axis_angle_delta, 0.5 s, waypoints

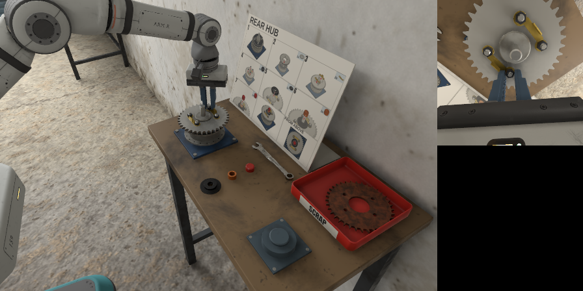R 735 162 96, 0 0 -100, -87 50 1, 14. Base. Camera 498 -594 605, 25 72 -65, 93 -36 -4

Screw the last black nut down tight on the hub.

position: -0.2 0.0 0.1; rotation: 0.00 0.00 1.00 35.2; gripper: 2.9
base: 0.0 0.0 0.0
